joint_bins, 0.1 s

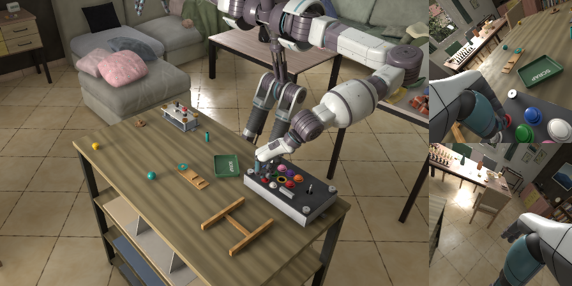R joints 115 98 -62 138 -97 99 -119, 418 -460 1311, -1 0 -100, 90 -44 -1, 119, tips 21 -14 152, 30 130 154, 6 130 155. L joints 112 88 -110 102 103 -40 -26, 603 532 982, 0 0 -100, -85 53 0, 0, tips 21 -47 152, 25 -67 154, 9 -54 89. Torso joints 517. Base. Camera 1390 1165 1862, -52 -61 -60, -76 65 0

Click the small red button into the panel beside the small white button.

128 129 128 128 128 128 128 255 128 128 128 128 128 128 128 128 128 128 128 128 129 128 128 128 0 128 127 128 128 128 128 128 128 128 128 128 128 128
